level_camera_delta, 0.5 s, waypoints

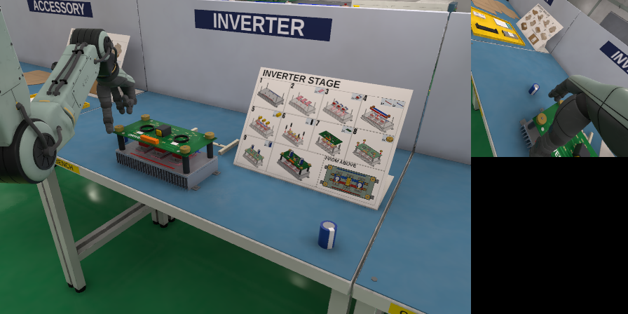R -336 370 950, 0 100 5, 4 -5 100, 114, tips 20 -12 147, 29 121 151, 7 121 150, -13 49 79. Base. Camera 517, 0 46 89, 100 0 0

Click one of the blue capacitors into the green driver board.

R491493527499484500479t500515501i502493499m501491500r500500500 B500500500
